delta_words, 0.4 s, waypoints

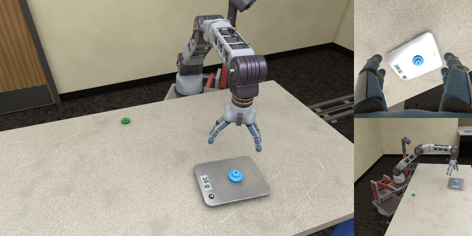R 186 565 599, 1 100 0, 97 -1 -25, 126, tips 18 -74 147, 18 74 147, -18 74 147, -18 -74 147. Base. Camera 708, 0 62 78, 100 0 0

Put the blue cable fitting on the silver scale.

done
